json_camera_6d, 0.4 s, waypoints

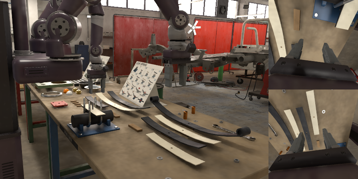R 154 -25 874, -1 98 21, -85 10 -52, 58. L -209 8 1311, -2 98 19, -85 8 -52, 61. Base. Camera 425, 2 -98 -20
{"right": {"position": [0.154, -0.025, 0.874], "rotation": [0.528, 0.184, -0.829, -0.849, 0.104, -0.518], "gripper": 0.058}, "left": {"position": [-0.209, 0.008, 1.311], "rotation": [0.524, 0.168, -0.835, -0.852, 0.083, -0.518], "gripper": 0.061}, "base": [0.000, 0.000, 0.000]}

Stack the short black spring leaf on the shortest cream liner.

{"right": {"position": [0.154, -0.025, 0.874], "rotation": [0.528, 0.184, -0.829, -0.849, 0.103, -0.518], "gripper": 0.058}, "left": {"position": [-0.251, 0.023, 1.474], "rotation": [0.525, 0.190, -0.829, -0.851, 0.089, -0.518], "gripper": 0.062}, "base": [0.000, 0.000, 0.000]}
